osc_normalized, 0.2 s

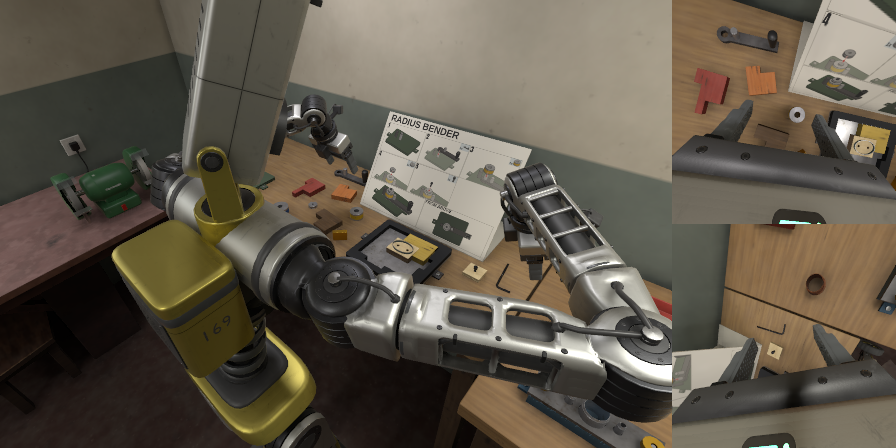R 463 -332 185, 39 -11 -91, -81 -51 -29, 78. L 515 228 170, 42 1 -91, 2 -100 0, 83. Base. Camera -163 -442 702, 54 57 -62, 69 -72 -6

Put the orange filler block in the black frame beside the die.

[0.000, 0.000, 0.000, 0.000, 0.000, 0.000, -0.42, 0.127, 0.139, -0.212, 0.000, 0.004, 0.222, -0.51, 0.000, 0.000, 0.000]
